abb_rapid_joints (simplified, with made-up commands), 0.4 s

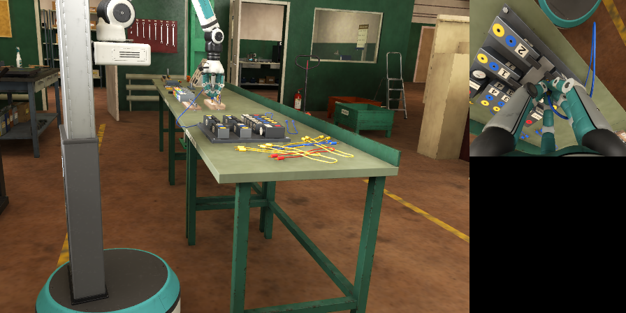R joints -11 31 121 1 27 -60, 493 85 1049, 0 1 -100, 34 94 1, 7, tips 0 -10 149, 13 -3 147, 6 11 149, -6 11 149, -12 -3 147. Torso joints 894. Base. Camera -197 -1622 1259, 42 87 -26, 91 -42 4
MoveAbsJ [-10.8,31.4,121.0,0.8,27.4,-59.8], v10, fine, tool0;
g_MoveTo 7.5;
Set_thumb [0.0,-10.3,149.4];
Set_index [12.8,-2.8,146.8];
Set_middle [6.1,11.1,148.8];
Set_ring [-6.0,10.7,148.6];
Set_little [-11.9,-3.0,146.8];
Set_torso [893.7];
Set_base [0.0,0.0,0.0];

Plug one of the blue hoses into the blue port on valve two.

MoveAbsJ [1.9,34.5,121.7,0.5,23.8,-70.9], v300, fine, tool0;
g_MoveTo 0.0;
Set_thumb [0.0,11.3,136.1];
Set_index [8.9,-2.3,145.0];
Set_middle [-4.8,-4.8,137.7];
Set_ring [2.5,-5.0,138.6];
Set_little [-7.4,-3.2,144.8];
